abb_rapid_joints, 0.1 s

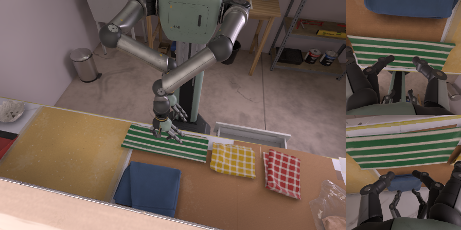R joints 94 13 -118 113 -65 -28 98, 483 -30 1028, 37 3 -93, 0 100 3, 40, tips 0 -29 145, 23 102 129, 0 28 147, -23 103 129. L joints 96 -6 -126 64 -57 16 -106, 611 -26 1028, 9 0 -100, 0 -100 0, 40, tips 0 30 145, 23 -102 129, 0 -28 146, -23 -102 129. Torso joints 926. Base. Camera 1174 148 1979, -59 -13 -79, -21 98 1
T_ROB_R: MoveAbsJ [94.2,12.8,-117.9,112.8,-64.6,-28.5,98.3], vmax, fine, tool0;
T_ROB_R: g_MoveTo 39.6;
T_ROB_R: Set_thumb [0.0,-29.4,144.9];
T_ROB_R: Set_index [23.0,102.5,129.0];
T_ROB_R: Set_middle [0.0,28.0,146.6];
T_ROB_R: Set_ring [-23.0,102.7,128.8];
T_ROB_L: MoveAbsJ [96.3,-5.7,-125.8,64.2,-57.4,15.9,-105.6], vmax, fine, tool0;
T_ROB_L: g_MoveTo 40.0;
T_ROB_L: Set_thumb [0.0,29.7,144.7];
T_ROB_L: Set_index [23.0,-102.4,129.1];
T_ROB_L: Set_middle [0.0,-27.9,146.5];
T_ROB_L: Set_ring [-23.0,-102.5,129.3];
Set_torso [925.6];
Set_base [0.0,0.0,0.0];

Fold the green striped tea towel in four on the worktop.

T_ROB_R: MoveAbsJ [94.5,12.8,-118.1,112.9,-64.3,-28.2,98.4], vmax, fine, tool0;
T_ROB_R: g_MoveTo 39.8;
T_ROB_R: Set_thumb [0.0,-30.1,144.8];
T_ROB_R: Set_index [23.0,102.1,129.4];
T_ROB_R: Set_middle [0.0,28.4,146.5];
T_ROB_R: Set_ring [-23.0,102.1,129.2];
T_ROB_L: MoveAbsJ [96.4,-5.8,-125.8,64.1,-57.4,16.1,-105.6], vmax, fine, tool0;
T_ROB_L: g_MoveTo 40.2;
T_ROB_L: Set_thumb [0.0,29.9,144.7];
T_ROB_L: Set_index [23.0,-102.2,129.4];
T_ROB_L: Set_middle [0.0,-28.0,146.4];
T_ROB_L: Set_ring [-23.0,-102.9,129.2];
Set_torso [920.4];
Set_base [-0.1,0.0,0.0];
